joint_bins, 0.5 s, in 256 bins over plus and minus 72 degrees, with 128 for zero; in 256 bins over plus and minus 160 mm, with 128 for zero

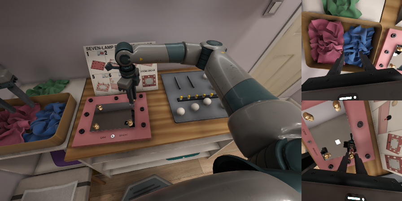R joints 85 26 -85 107 -93 94 -151, 557 -69 87, 0 -1 -100, 79 -61 0, 24. L joints 83 57 -70 96 87 -104 44, 611 413 155, 0 0 -100, 12 -99 0, 60. Torso joints 643. Base. Head -19 49. Camera 130 -24 565, 62 -21 -76, -33 -95 0

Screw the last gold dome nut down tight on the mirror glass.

127 125 127 125 127 127 128 0 128 128 128 128 128 128 128 119 128 128 128 128 128 128
